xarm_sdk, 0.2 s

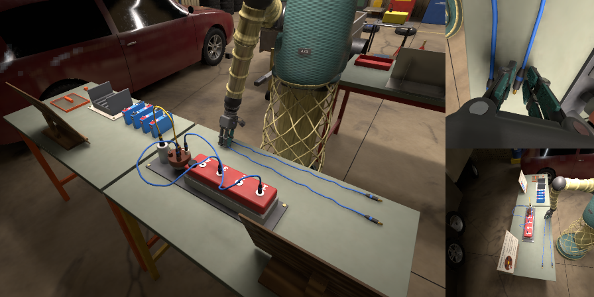R 537 -285 24, 29 -9 -95, 91 -28 31, 24. Camera 1478 140 815, -71 -33 -63, -40 92 -4
arm.set_servo_cartesian([536.9, -285.1, 23.6, 162.1, 0.0, 72.7])
arm.set_gripper_position(180)

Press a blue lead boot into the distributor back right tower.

arm.set_servo_cartesian([537.1, -285.3, 21.3, 162.1, 0.0, 72.7])
arm.set_gripper_position(0)
